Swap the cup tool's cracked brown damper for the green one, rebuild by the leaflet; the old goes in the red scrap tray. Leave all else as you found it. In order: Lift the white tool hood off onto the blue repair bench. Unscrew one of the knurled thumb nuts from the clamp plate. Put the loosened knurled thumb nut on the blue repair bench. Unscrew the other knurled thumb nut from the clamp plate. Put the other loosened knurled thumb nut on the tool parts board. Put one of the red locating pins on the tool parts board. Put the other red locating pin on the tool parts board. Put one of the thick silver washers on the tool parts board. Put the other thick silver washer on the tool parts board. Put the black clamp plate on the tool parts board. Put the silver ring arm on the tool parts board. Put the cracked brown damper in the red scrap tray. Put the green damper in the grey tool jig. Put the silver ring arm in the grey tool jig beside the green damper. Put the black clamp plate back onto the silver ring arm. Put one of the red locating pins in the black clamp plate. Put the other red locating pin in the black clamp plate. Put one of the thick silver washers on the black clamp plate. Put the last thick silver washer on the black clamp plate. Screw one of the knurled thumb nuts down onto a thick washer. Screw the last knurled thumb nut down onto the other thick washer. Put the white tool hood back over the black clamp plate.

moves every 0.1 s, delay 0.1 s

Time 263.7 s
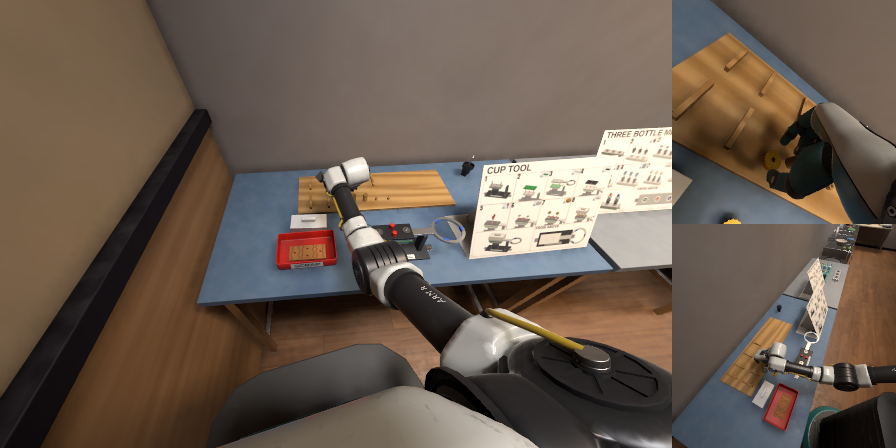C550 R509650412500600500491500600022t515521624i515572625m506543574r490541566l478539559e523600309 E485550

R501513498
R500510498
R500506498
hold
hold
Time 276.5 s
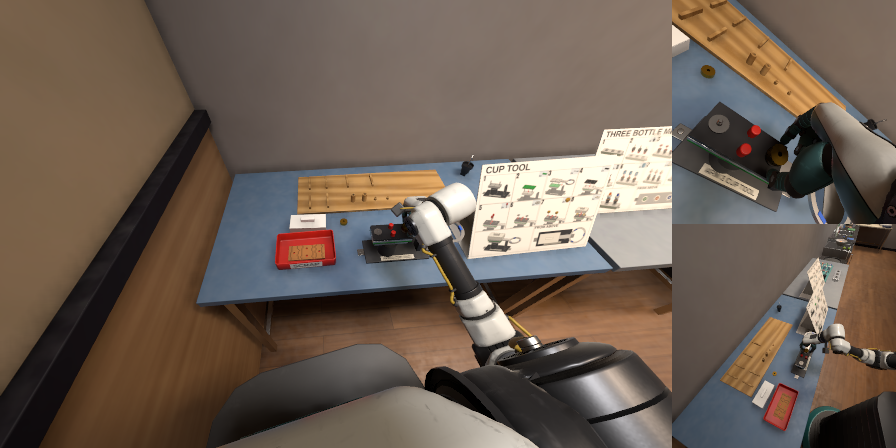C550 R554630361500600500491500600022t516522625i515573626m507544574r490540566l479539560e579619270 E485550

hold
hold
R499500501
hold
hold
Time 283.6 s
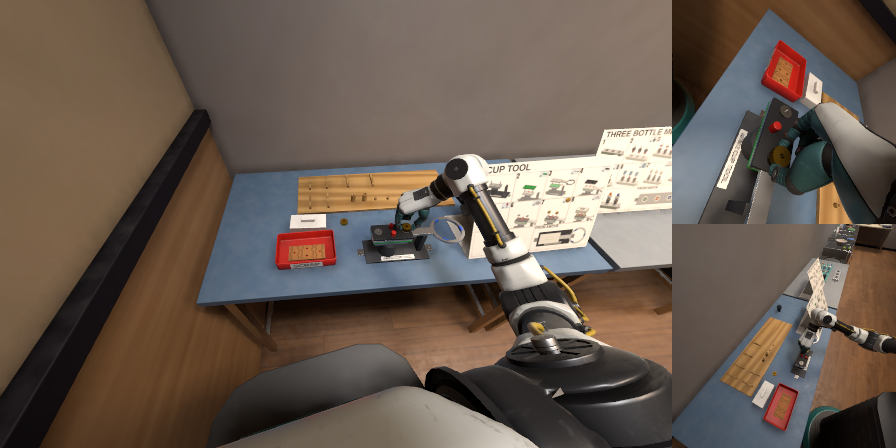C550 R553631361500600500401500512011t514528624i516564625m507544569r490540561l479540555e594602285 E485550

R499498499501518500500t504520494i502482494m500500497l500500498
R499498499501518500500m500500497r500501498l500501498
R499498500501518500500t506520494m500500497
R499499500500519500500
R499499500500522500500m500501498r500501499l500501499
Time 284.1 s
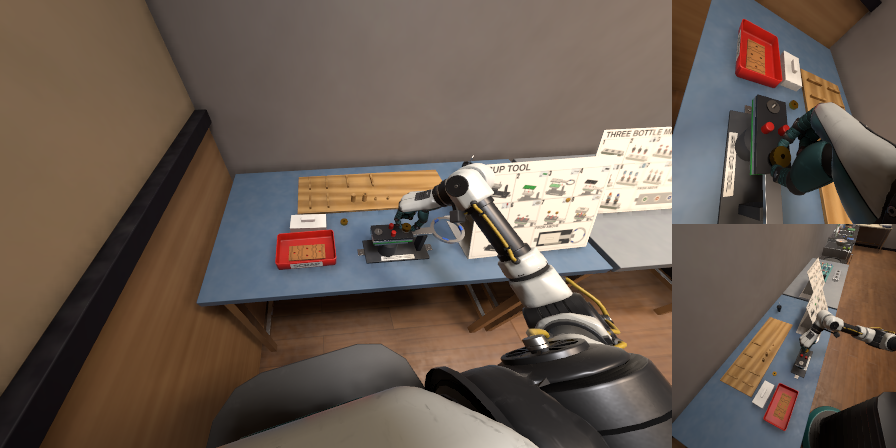C550 R553631361500600500410500543010t513528624i517564625m507544564r490541558l479540552e600600278 E485550

R499499499500524500500
R499499499500530500500
R498499500500535499500t506520494r499501499l500501499
R498499500500538499500
R498498500500540500500
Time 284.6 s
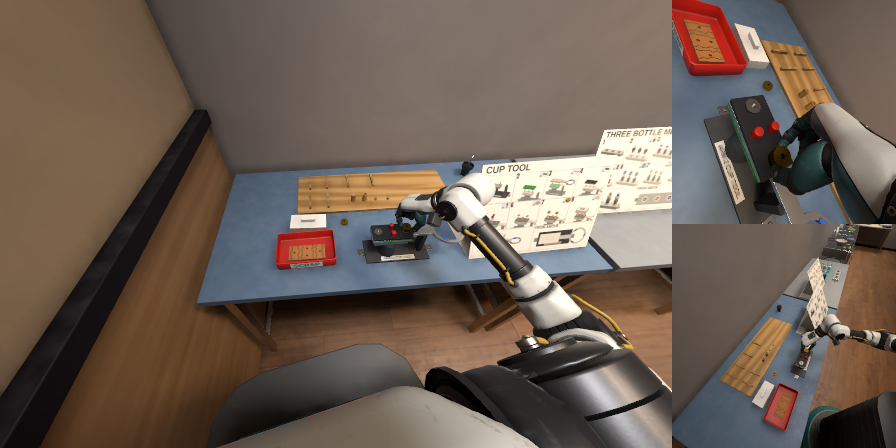C550 R553631361500600500441500581011t513529624i517564625m507545562r490542556l478542551e597606271 E485550

R499499500500540500500t508520494i501483494r500501500
R499499500500539499500
R499498500500531499500
R498499500500521499500t510521493
R499499500500515499500
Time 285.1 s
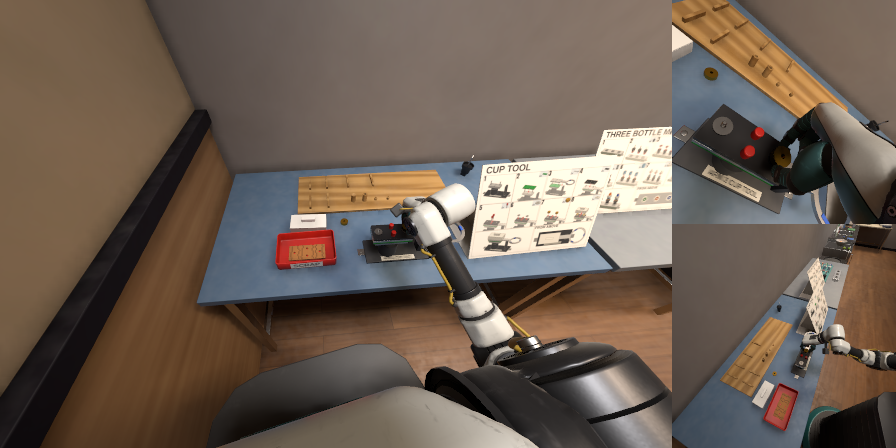C550 R553631361499600500498500600011t511529624i515564625m507545562r490543556l478542551e574622270 E485550

R500498499500496500500
hold
hold
hold
hold
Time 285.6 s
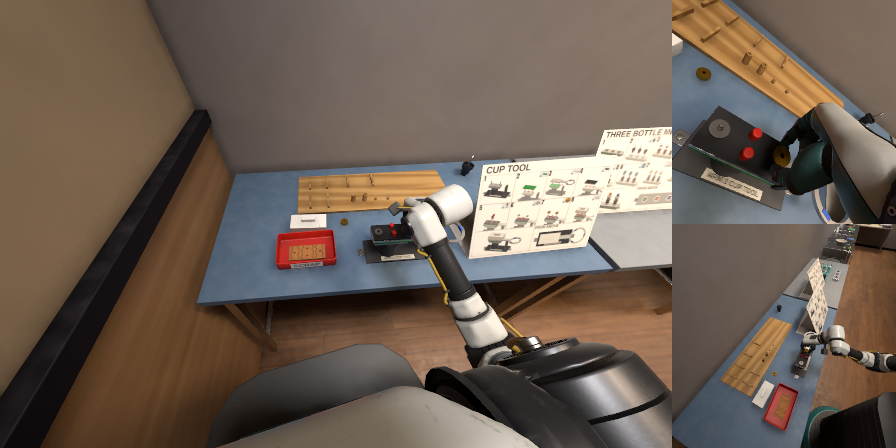C550 R553631361499600500497500600011t514529624i515564625m507545562r490543556l478542551e576621270 E485550

R498498500500501500500t506514497i502489497
Rt501503499i500497499
Rt500499500i500502500
R498497499t501497500i500504500
R498488500t501494500i500506500m500500501r500500501l500500501
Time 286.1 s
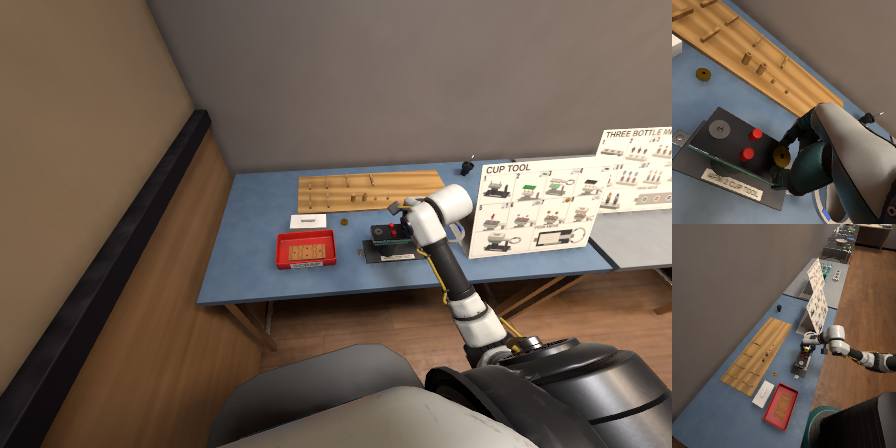C550 R553631361499600500497500600015t513526624i515567625m507545562r490543556l478542551e576621270 E485550

R499479503t502494500i500506500m500499505r500499502l500498504
R499479517500502500500t501496500m500499506r500498506l500499503
R498486532500503500500t501499500m500500506r500499504l500499504
R496500544499504499500m499500506l500500503
R496513549500504499500m499500505r500500502l500500503
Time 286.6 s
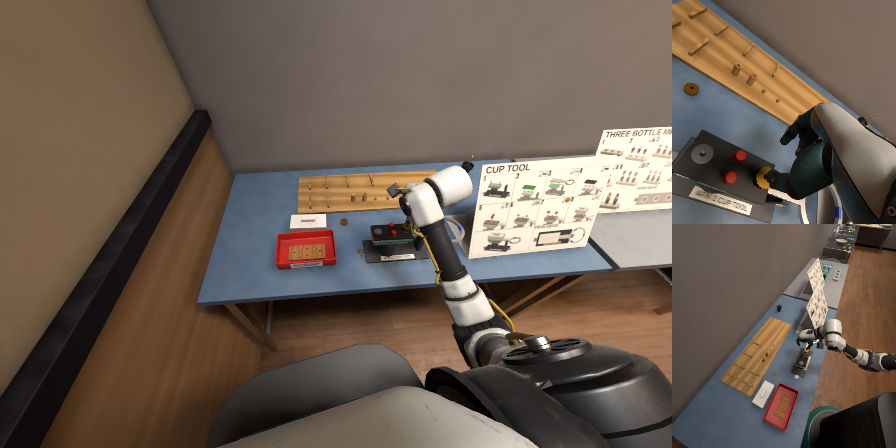C550 R553624372499600500501500600022t515521624i515573625m506544570r490541561l478540556e568619283 E485550

R496523548500504499500l501498503
R497528545501505499500m500500502r500500502l501499503
R498530544501505499500r500500502l501499502
R498530543501504499500r500500502
R497529542501504499500
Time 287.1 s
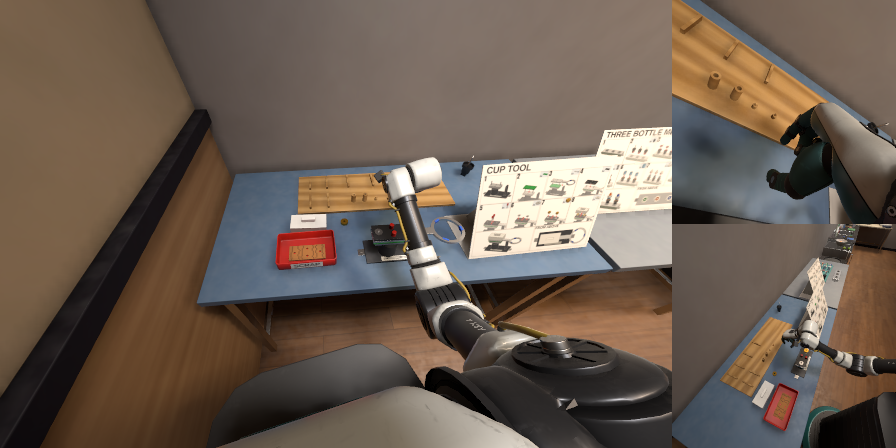C550 R552638396500600499508501600022t515521624i515573625m506544574r490541565l479539559e553615296 E485550

R497528539501504499500r500499501
R498522530501503499500r500499501
R499516521501502500500
R499508511
hold
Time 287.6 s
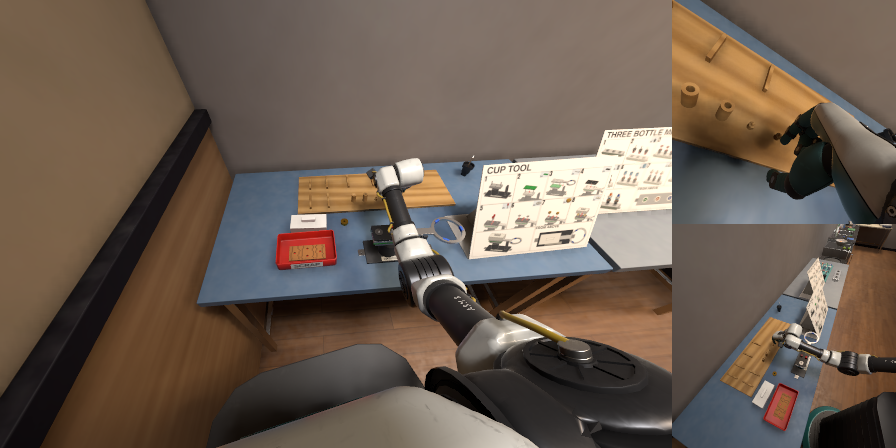C550 R551649410500600499512501599022t515521624i515573625m506544574r490540566l479539559e547607306 E485550

hold
R500498498
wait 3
R501498498
hold
hold
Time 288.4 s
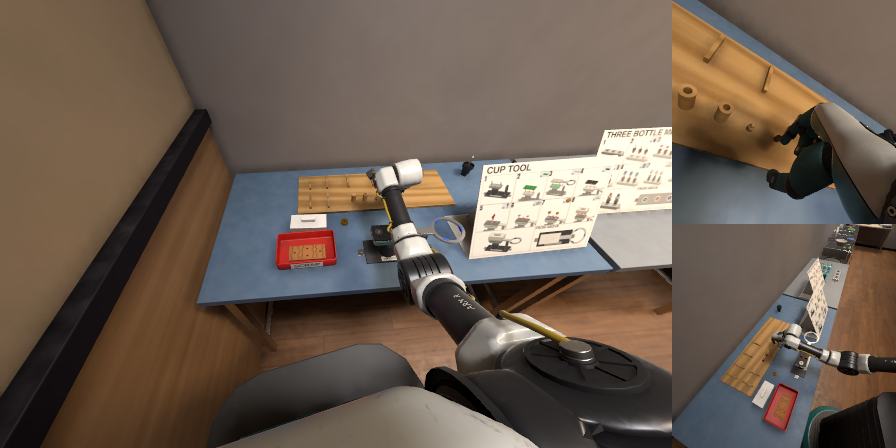C550 R551649410500600499513501599022t515521624i515573625m506544574r490540566l479539559e547607306 E485550

hold
B499501501
B492505510
B480511526
B468518541
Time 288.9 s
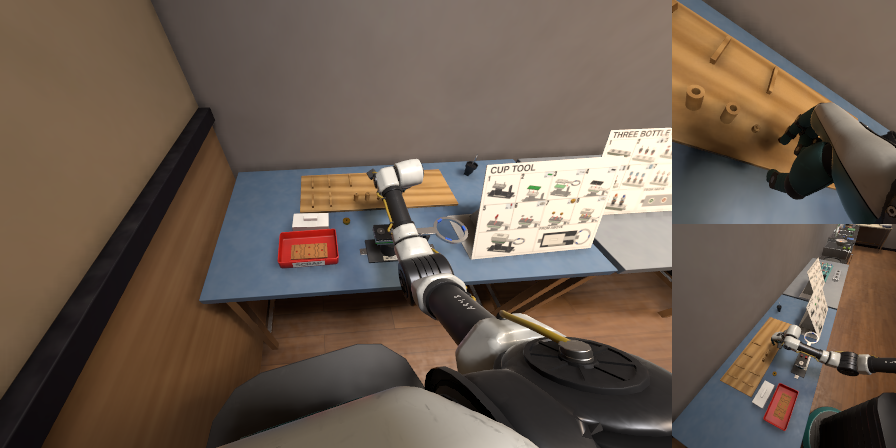C550 R551650408500600499513501599022t515521624i515573625m506544574r490540566l479539559e546607303 E485550

B460522551
B458523553
B463520546
B474514532
B488507515
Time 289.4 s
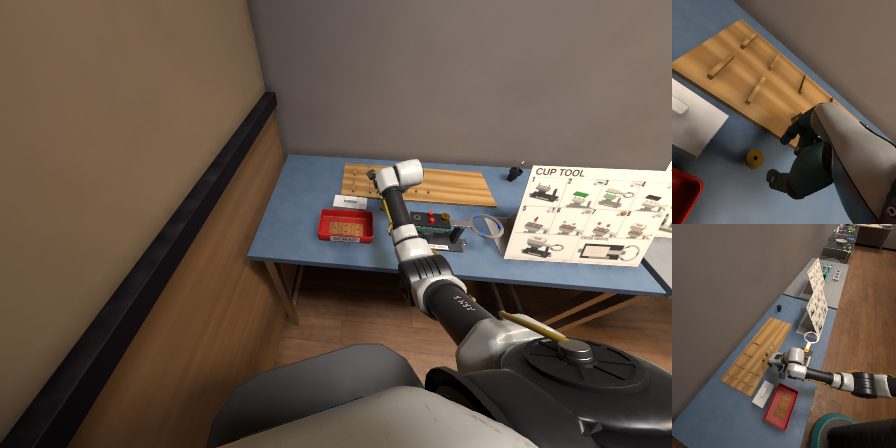C550 R552647411500600500512500599022t515521624i515573625m506544574r490540566l479539559e548607309 E485550

hold
hold
hold
hold
hold
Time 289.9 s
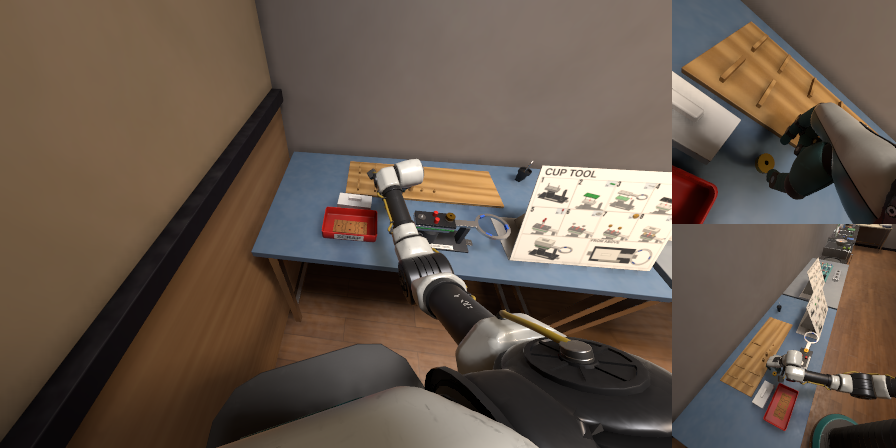C550 R551649409500600499513501599022t515521624i515573625m506544574r490540566l479539559e546607305 E485550

hold
hold
hold
hold
hold
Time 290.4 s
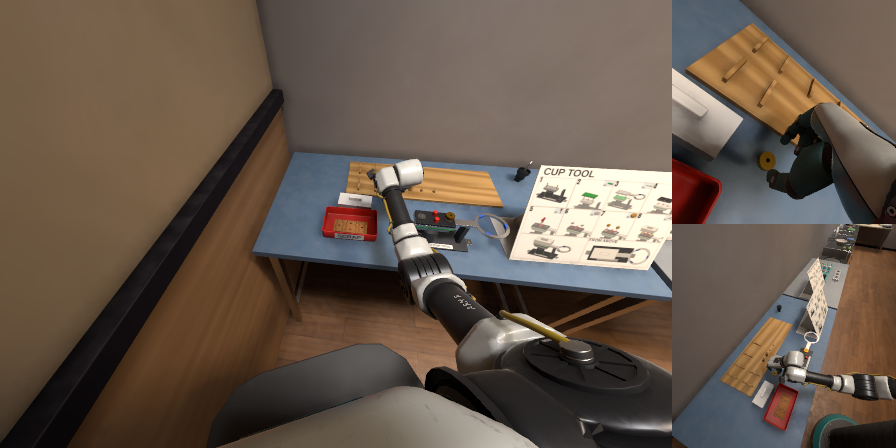C550 R551649410500600499512501599022t515521624i515573625m506544574r490540566l479539559e547607306 E485550

R499504498
R499510498
R499510498
hold
hold
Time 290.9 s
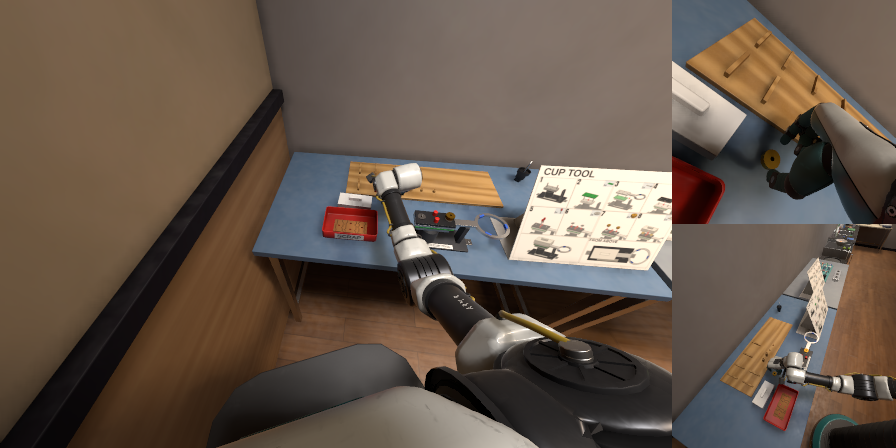C550 R551652410500600499513501599022t515521624i515573625m506544574r490540566l479539559e546607306 E485550

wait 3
R499497499
R498497499
hold
R499498498
hold
hold
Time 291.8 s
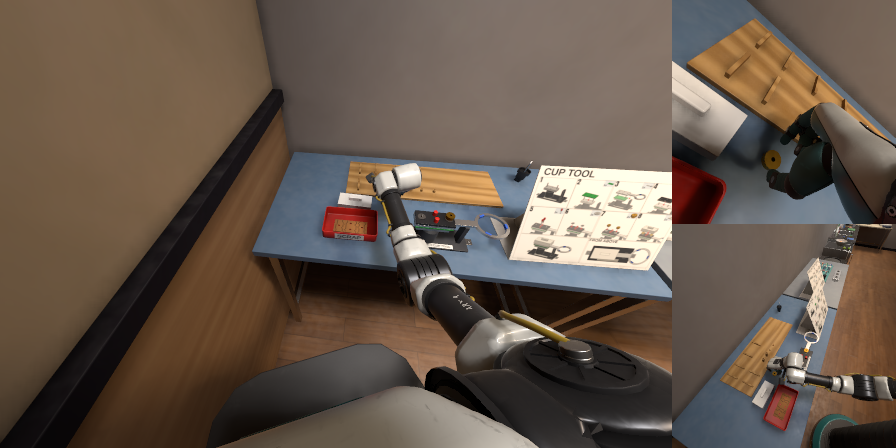C550 R551652410500600499512501599022t515521624i515573625m506544574r490540566l479539559e546608305 E485550

R500504498
R500510498
R499513498
R499510498501500500500
R499505498
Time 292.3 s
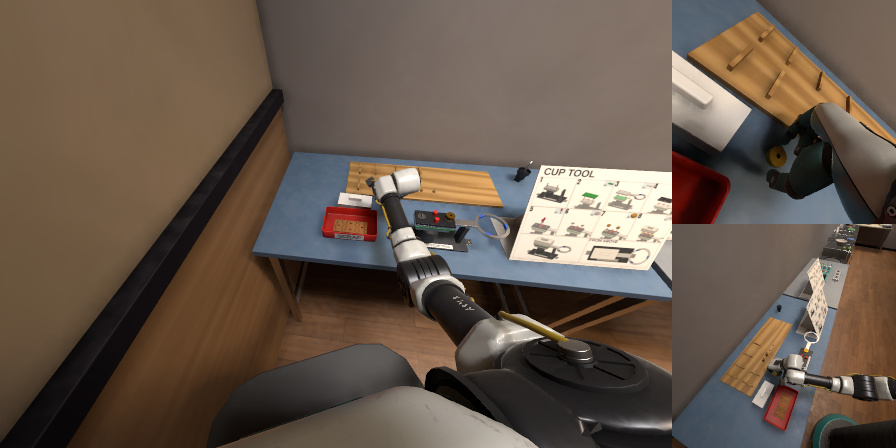C550 R551657409500600500513500599022t515521624i515573625m506544574r490540566l479539559e546608305 E485550

hold
R499498499
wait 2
Rt500505500i500490500
hold
Rt500505500i500495500
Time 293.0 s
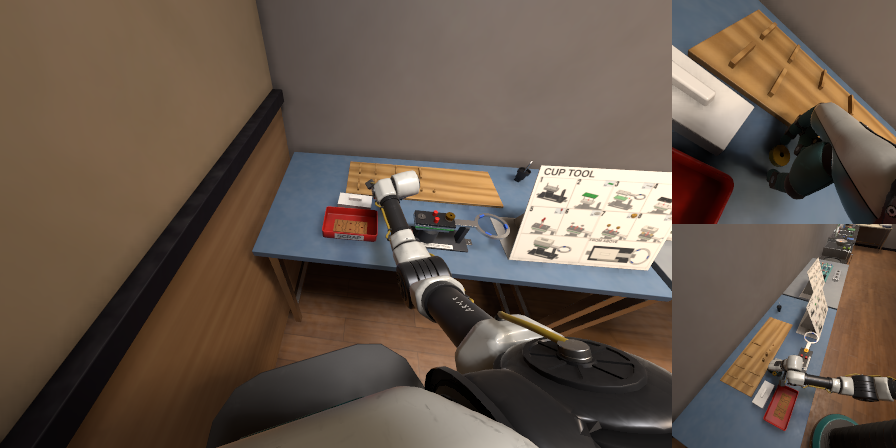C550 R551658409500600500513500599015t515525624i515566625m506544574r490540566l479539559e546608305 E485550

Rt500504500i500497500
Rt500500499i500499500
Rt500504499i500493499m500500499r500500499l500500499
Rt500509498i501489497m500500497r500500497l501500497
Rt501512497i502488496
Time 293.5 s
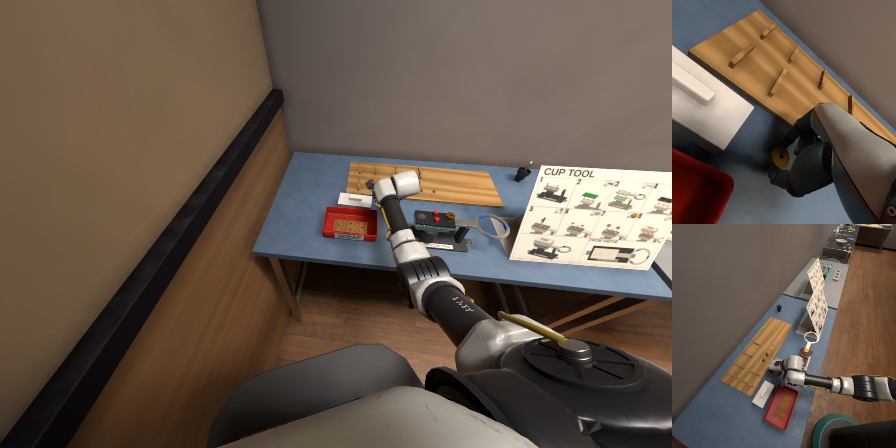C550 R551658409500600500513500599012t515526624i515563625m506544573r490540565l479539558e546608305 E485550

R500491498500499500500t501512497m500500497r500500497l501501497
R501480496500497500500t501514497i501488497m500500497r500500497
R505467489500491500500i501488497m500500497r500500497l500500498
R510459479500481500500t501513497m500500497r500500497l500500498
R514455471500472500500
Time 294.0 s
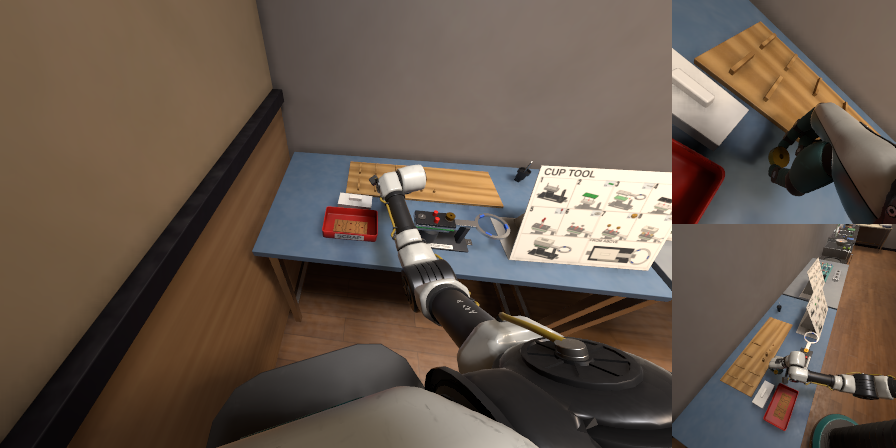C550 R554645404500600500495500600011t515527624i515563626m506544568r490540559l479540554e552610302 E485550

R516454467500468500500i502487496m500500497r500501497l500501498
R515456466499467500500
R515461465499467500500m500500497l500501498
R515470466499467501500
R515478466499467501500m500501498r499501499l500501499
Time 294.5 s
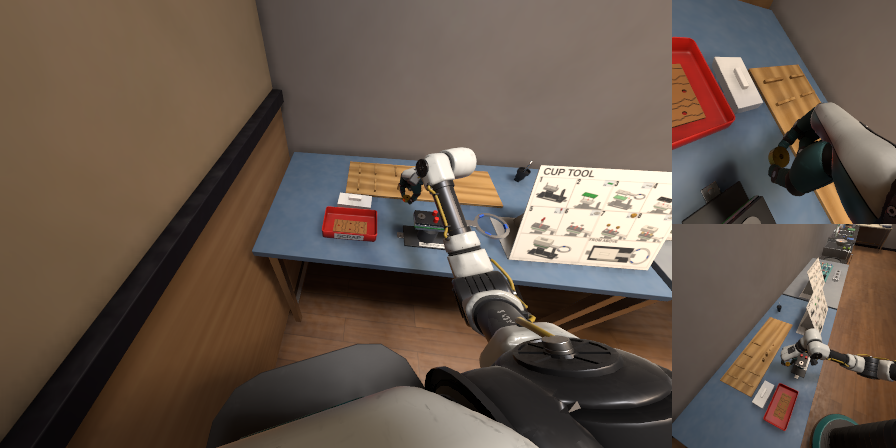C550 R561629389501600501447500585011t515527624i515563626m506544564r490541557l478541552e579606295 E485550

R515484466499467501500
R515486467499468501500
R513492472499473501500r500502499
R509502481500481501500
R504507489500490500500
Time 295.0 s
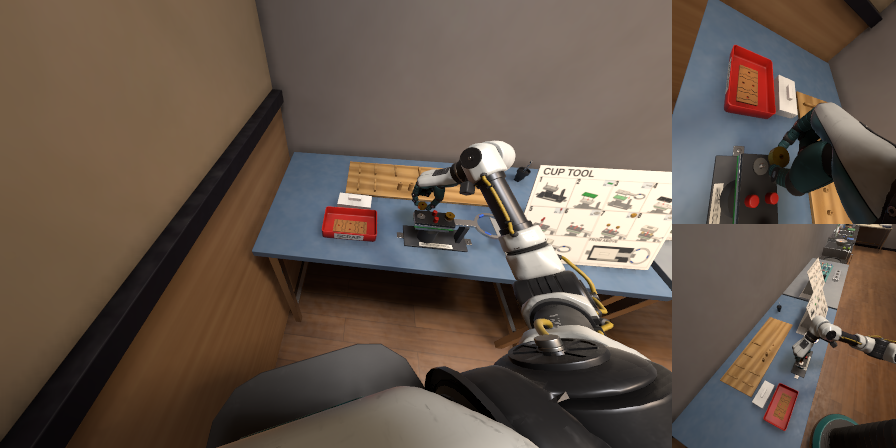C550 R568625376500600501414500550012t515527624i515563626m506545563r490543556l478542551e597596289 E485550

R501505495499496500500
hold
hold
hold
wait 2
R499499500
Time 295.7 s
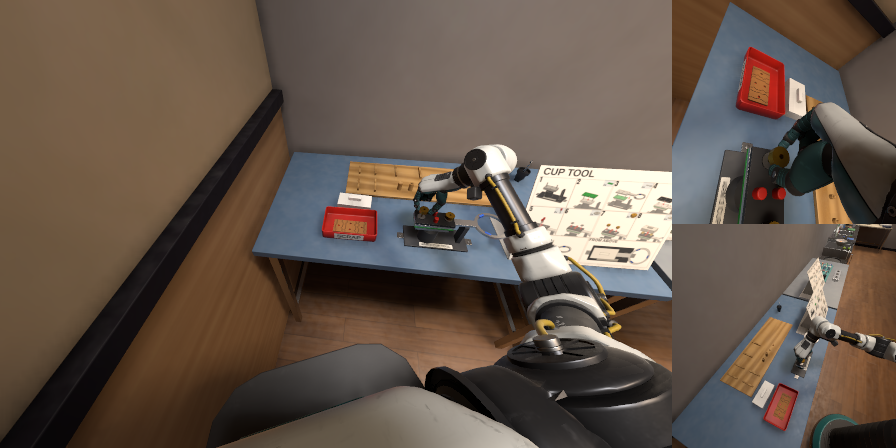C550 R568626375500600500412500547012t515527624i515563626m506545563r490543556l478542551e597596288 E485550

R499501500
R499502499
R499503499
R499503499
R499503499
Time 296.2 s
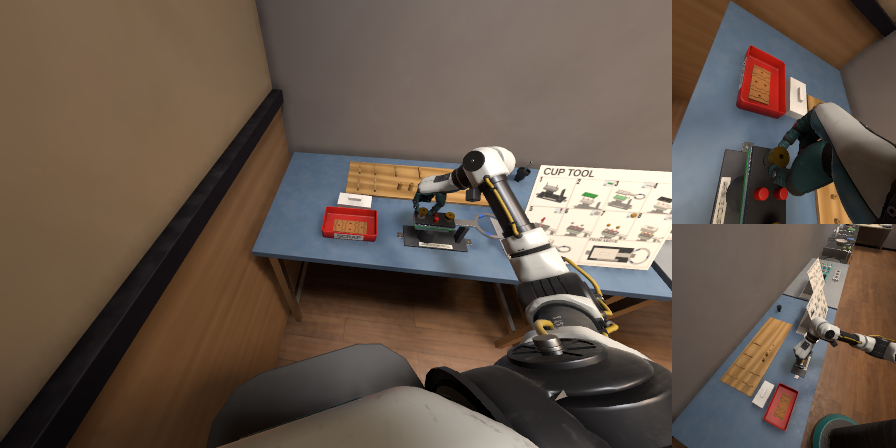C550 R568628375500600500412500547012t515527624i515563626m506545563r490543556l478542551e596597288 E485550

R499503499
R499502499
hold
hold
R500499499500519500500
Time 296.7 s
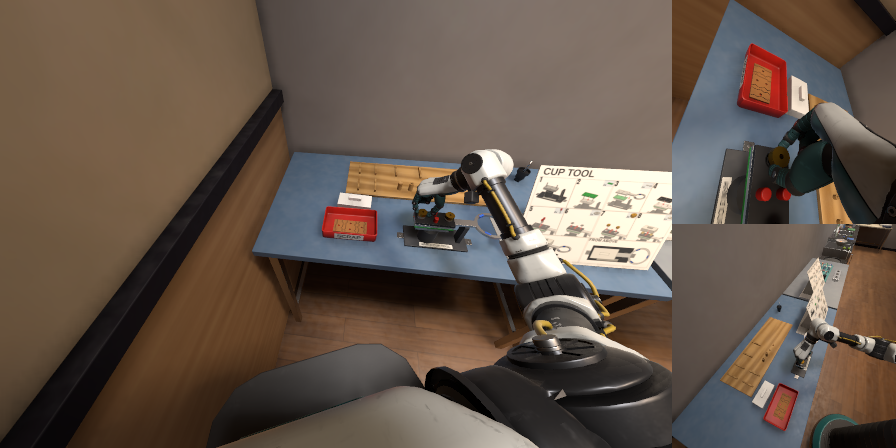C550 R568630375500600500412500547012t515527624i515563626m506545563r490543556l478542551e596597288 E485550

R500499499500537500500
R499499498501546500500
R499499498501548500500
R499499499501550500500
R499500499500552499500
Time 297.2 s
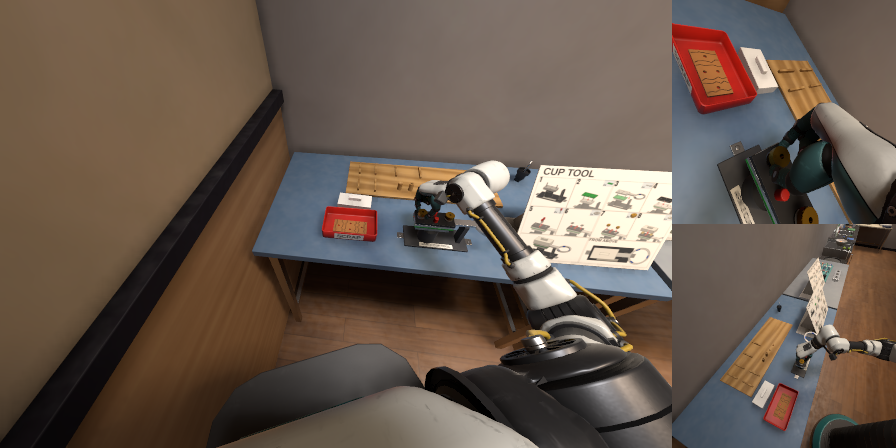C550 R568630375499600500467500594012t514528624i515564626m506545563r490543556l478542551e597603278 E485550

R498499499500549499500
R498496499500532499500
R499495499
R499495499
R499495498
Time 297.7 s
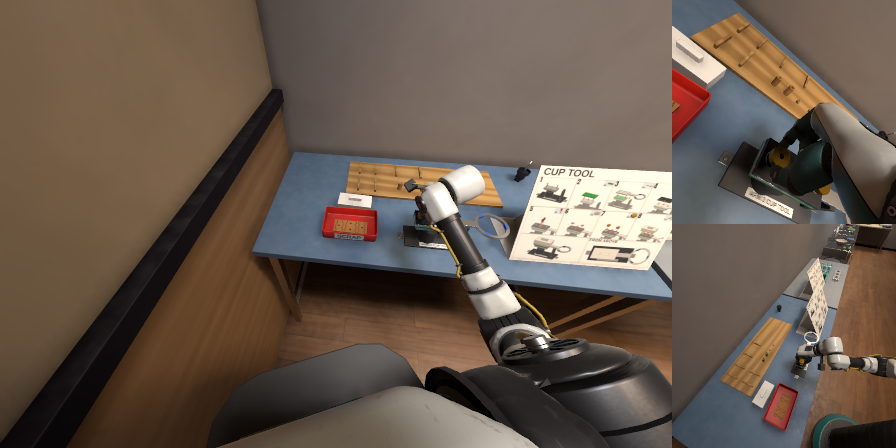C550 R568629375500600500512500599012t514528624i515564626m506545563r490543556l478542551e583614279 E485550

hold
hold
R504499489t501508498i502490497
R508501479t500502499i500497499
R508502474t500497500i500499499
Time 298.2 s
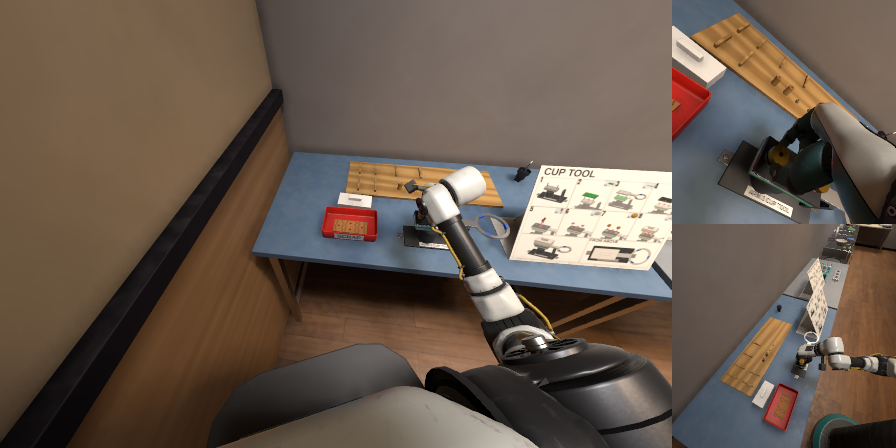C550 R570629372501600501512499599011t515532623i514571627m506545563r490543556l478542551e589612275 E485550

R502502474t499492501i500497499
R491501478499500501500t499491501i501497499m500500501
R481500484t500494501i502498499m500499505r500499502l500500503
R476500497m500498507r500498506l500499503
R477500510t501499500m500498505r500499504l501498506
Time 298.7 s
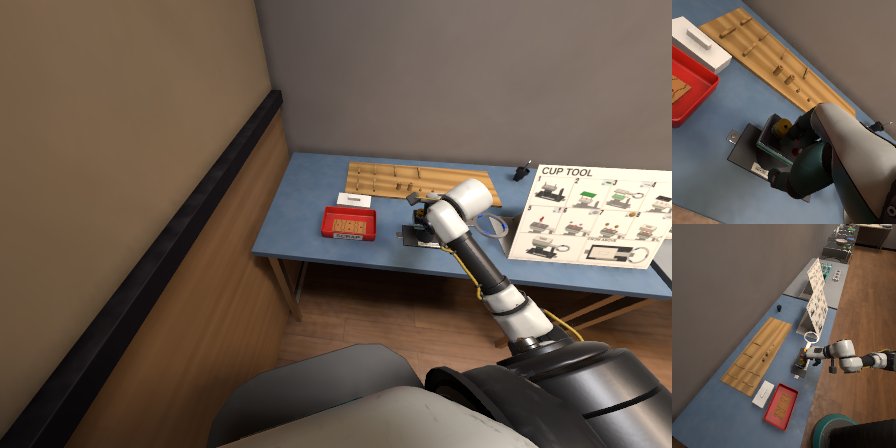C550 R566630364500600501513499599020t514521624i515569625m506544568r490542558l478541553e589613271 E485550

R487501519m500500506r500499506l501499503
R499501522i500504500r500499505l500500502
R511500516r500498503l500500502
R517499507i499502500m500500502r500500502
R518498497m500500501
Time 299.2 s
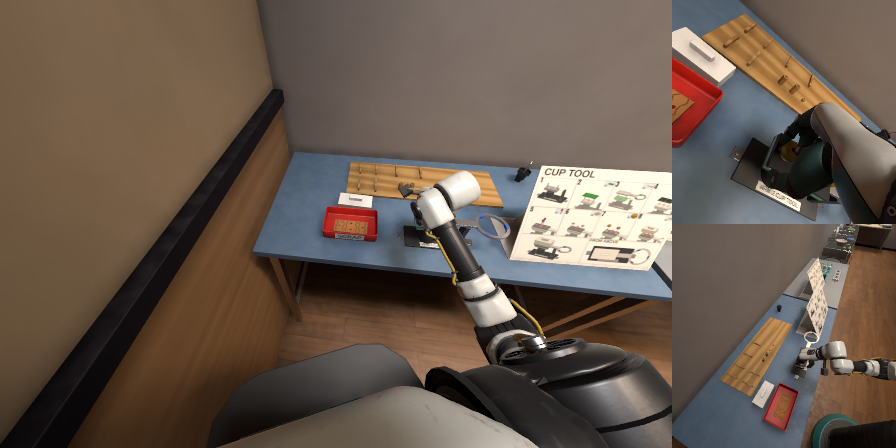C550 R567630372500600500512500599022t515522624i516575625m506543574r490540565l478540558e584614276 E485550

R515498490l500500501
R509498483i499496500
R501499480i499493500
R491499480i500491499l501499501
R482499485i501490499
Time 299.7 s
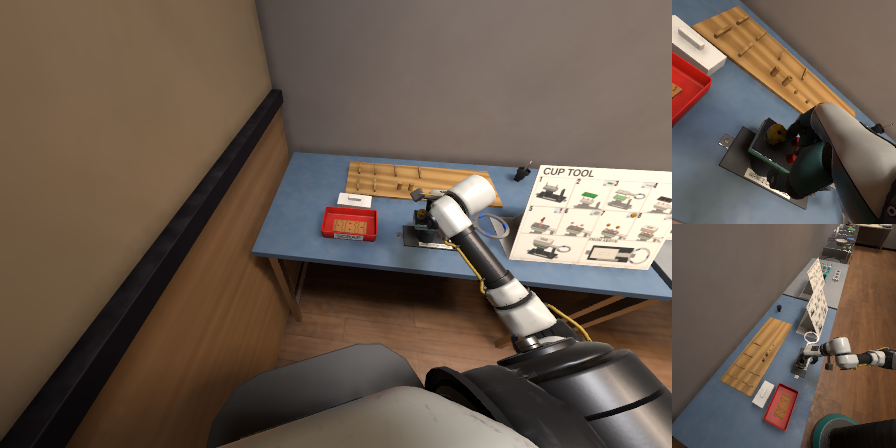C550 R570630365501600500513500599023t515521624i513576625m506543574r490540566l479539559e594609270 E485550

R476499496i502491499
R474499509
R485500518
R498500521i500503501
R510500516i499504501
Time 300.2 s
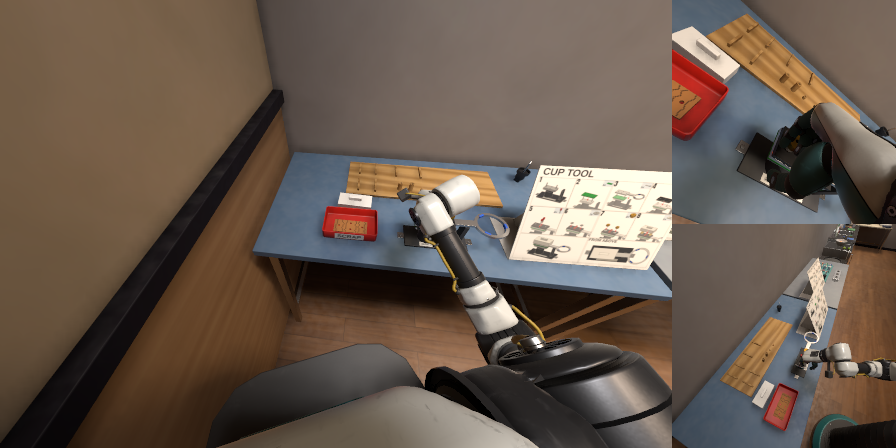C550 R564630370500600500513500599019t515521624i516566625m506543574r490540566l479539560e582617275 E485550

R517499508i499506501
R519499498i498507501
R518499489i498503500
R510499483
R501498480i500495499
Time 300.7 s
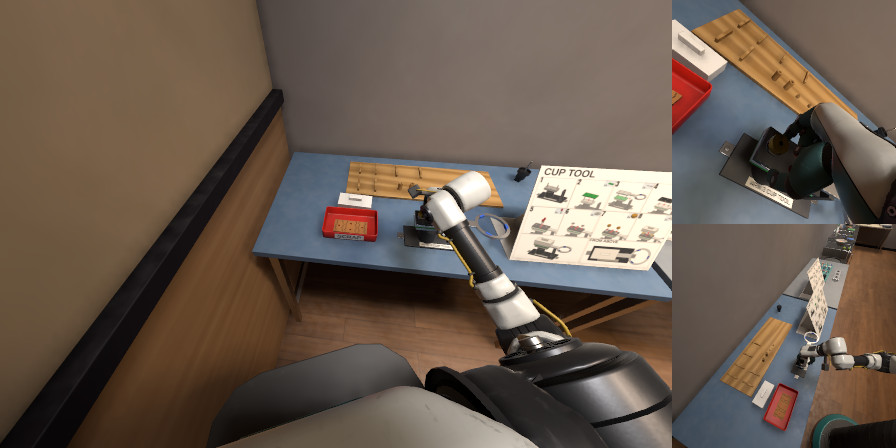C550 R571630369500600500513500599024t515522624i514578626m506543574r490540566l479539560e592610273 E485550

R490498481i500494499
R482498485i501492499
R477499497i501493499
R474499509i502493499
R484500519i501499500
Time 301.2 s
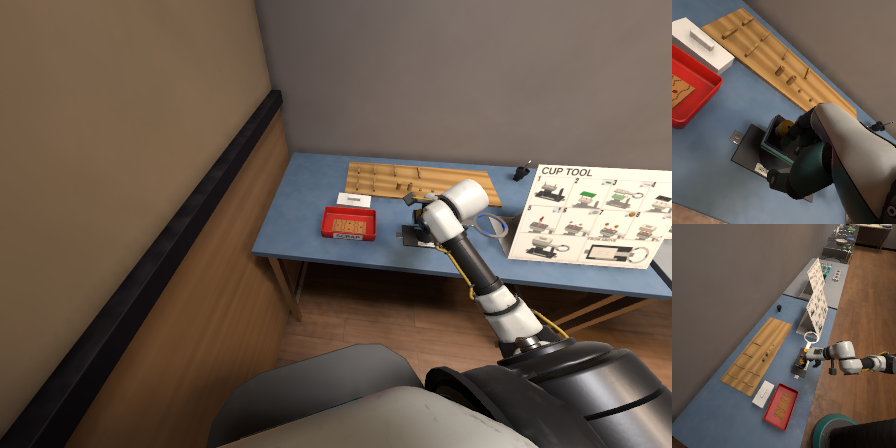C550 R564630366500600501513499599019t515521624i515567624m506543574r490540566l479539560e584616273 E485550

R498500522i500502501
R510500516i500503501
R517499507i499504501
R519498498i498506501
R518499490
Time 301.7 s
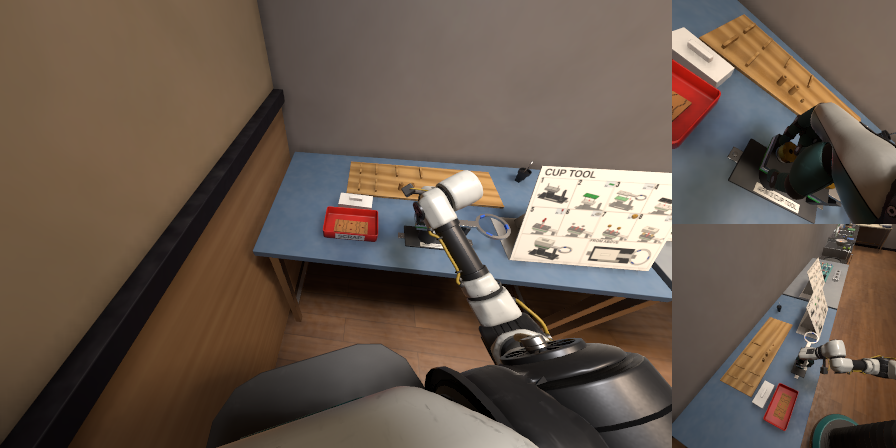C550 R569630372500600500512500599023t515521624i516576626m506543574r490540566l479539560e587613275 E485550

R510499483
R501498479i500495500
R490498481i500493500
R482498486i501492499
R477499497i502493499
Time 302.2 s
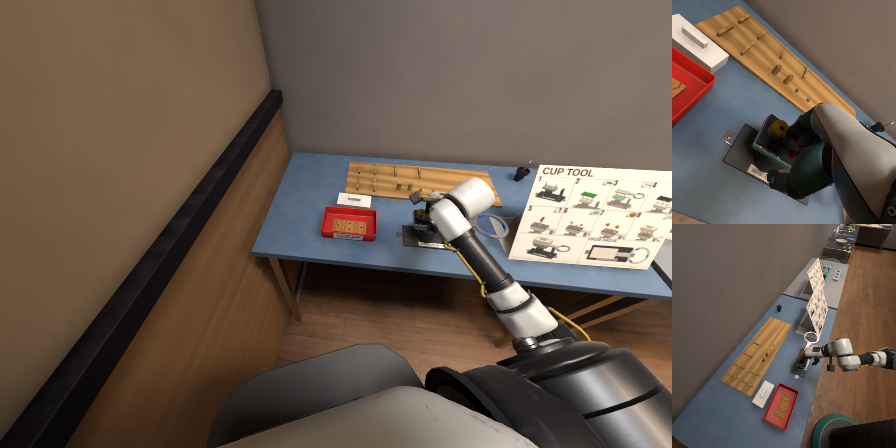C550 R569630364501600500514500599022t515521624i514574626m506543574r490540566l479539560e592611270 E485550

R474499509i502495499
R485500519
R498500522i500503501
R511500516i499503501
R517499507i499504500
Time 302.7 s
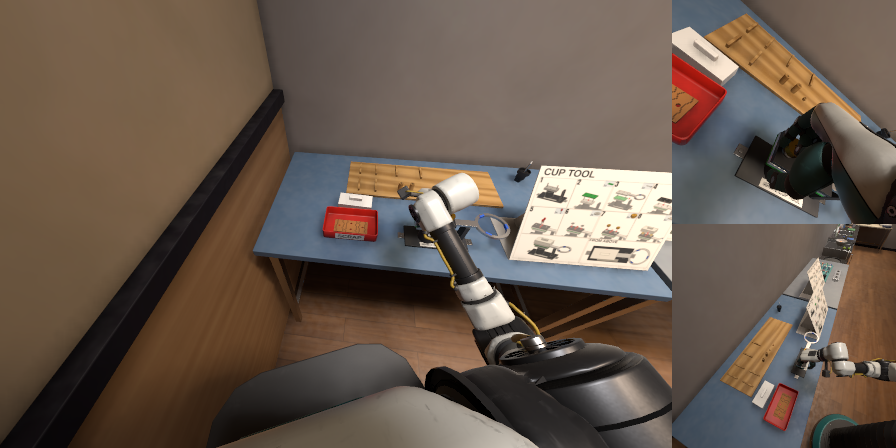C550 R565631371500600500512500599019t515521624i516568625m506543574r490540566l479539560e582616276 E485550

R519498497i498505500
R517499489i498501500
R509499483i499497500
R500498480i500494500
R490498481i500493499
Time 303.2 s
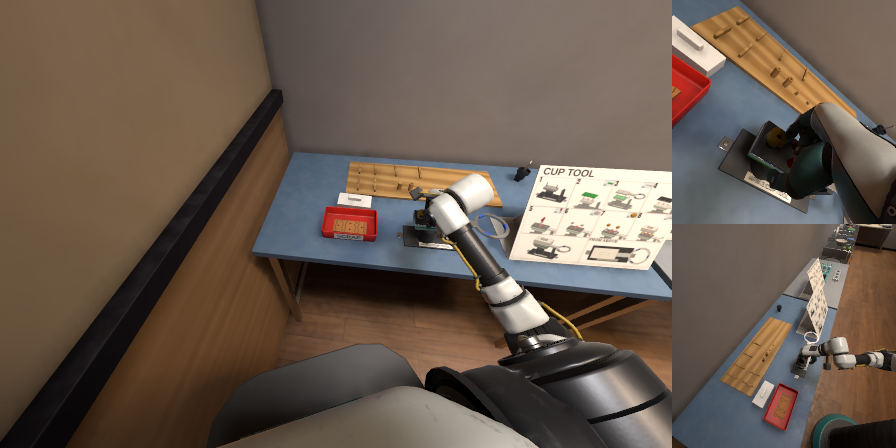C550 R571631367500600500513500599025t515521624i513579626m506543574r490540566l479539560e593609271 E485550

R482498486i501491499
R477499497i502493499
R475499509i501495499
R485500519i501500500
R498500523i500503501
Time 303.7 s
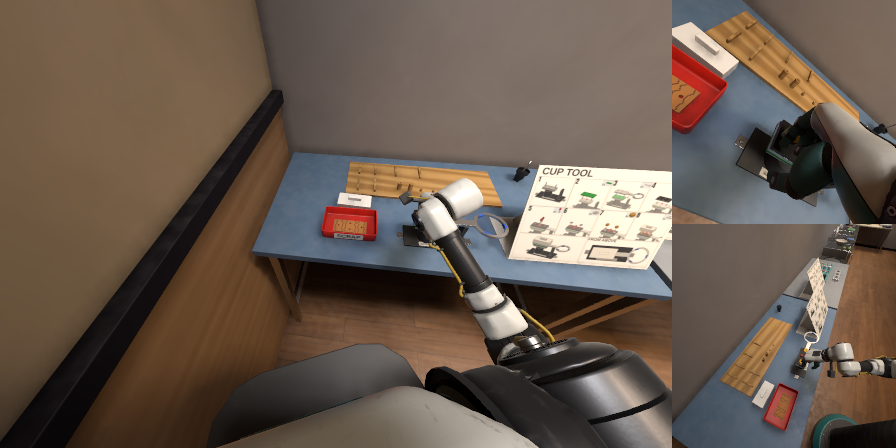C550 R564630368500600500513500599019t515521624i515567624m506543574r490540566l479539560e582617274 E485550

R511499522i500504501
R518497518i499505501
R515497510
hold
hold
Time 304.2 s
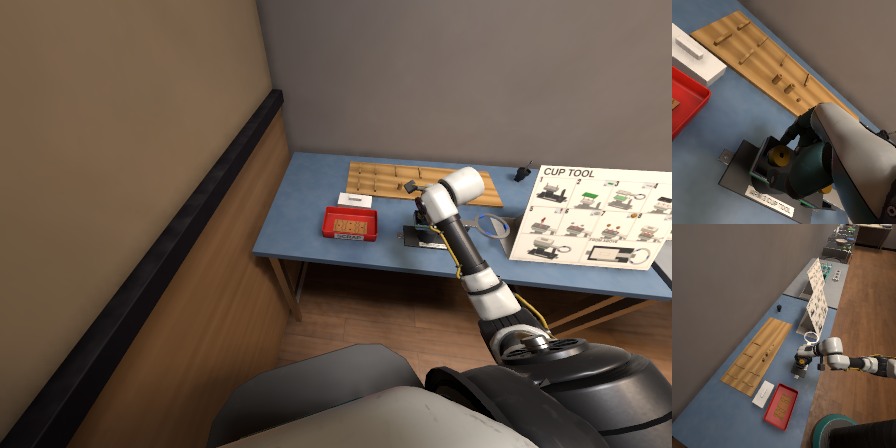C550 R569631375500600500513500599021t515521624i515572626m506543574r490540566l479539560e583614278 E485550

R497497499
hold
hold
hold
R499499500
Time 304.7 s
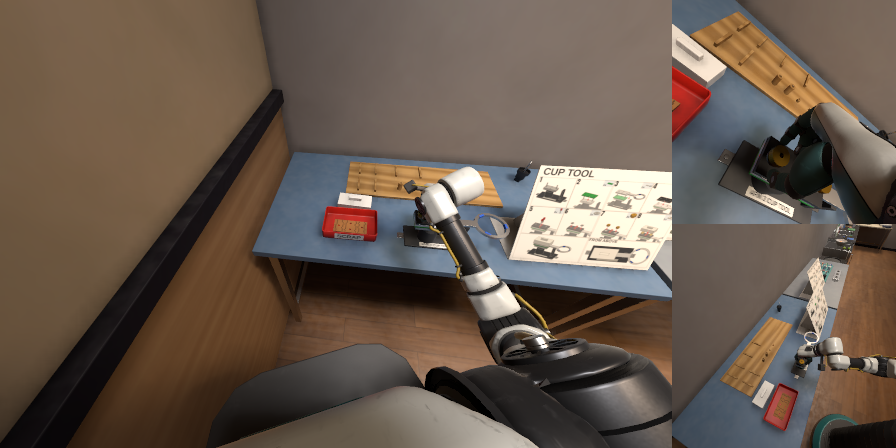C550 R569630375500600500513500599021t515521624i515572626m506543574r490540566l479539560e583614279 E485550

hold
R498499500
hold
hold
hold
R504499490
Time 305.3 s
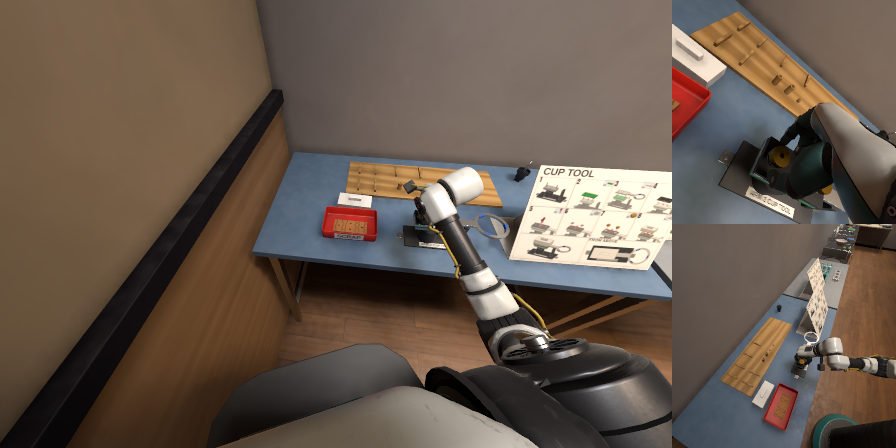C550 R569631375500600500513500599021t515521624i515572626m506543574r490540566l479539560e583614279 E485550

R508500481
R507499476
R501499478
R491499481i501493499
R482499486i502491499
